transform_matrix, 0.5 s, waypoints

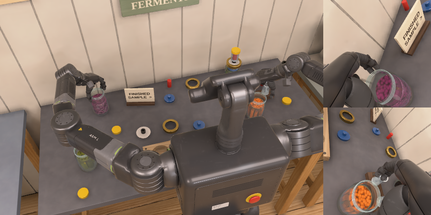R 401 -340 150, 0 0 -100, 61 79 0, 80, tips 15 -1 124, 24 94 125, 6 94 125, -10 41 66, -21 39 59. L 629 361 121, 0 0 -100, -71 71 0, 76, tips 15 -1 125, 24 -92 126, 6 -92 125, -10 -40 66, -21 -39 60. Base. Camera -426 250 1134, 65 -12 -75, -23 -97 -5
right matrix: -0.790 0.613 0.001 0.401 0.613 0.790 0.000 -0.340 -0.001 0.001 -1.000 0.150; gripper: 0.080; thumb: 0.015 -0.001 0.124; index: 0.024 0.094 0.125; middle: 0.006 0.094 0.125; ring: -0.010 0.041 0.066; little: -0.021 0.039 0.059
left matrix: -0.705 -0.709 0.001 0.629 -0.709 0.705 0.002 0.361 -0.002 0.001 -1.000 0.121; gripper: 0.076; thumb: 0.015 -0.001 0.125; index: 0.024 -0.092 0.126; middle: 0.006 -0.092 0.125; ring: -0.010 -0.040 0.066; little: -0.021 -0.039 0.060
base: 0.000 0.000 0.000

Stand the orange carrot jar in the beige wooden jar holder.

right matrix: -0.790 0.613 0.001 0.401 0.613 0.790 0.000 -0.340 -0.001 0.000 -1.000 0.150; middle: 0.006 0.095 0.125; ring: -0.010 0.040 0.066
left matrix: -0.705 -0.709 0.000 0.629 -0.709 0.705 0.002 0.362 -0.002 0.002 -1.000 0.113; gripper: 0.053; thumb: 0.015 -0.018 0.125; index: 0.023 -0.079 0.126; middle: 0.006 -0.079 0.125; ring: -0.010 -0.041 0.066; little: -0.021 -0.039 0.059
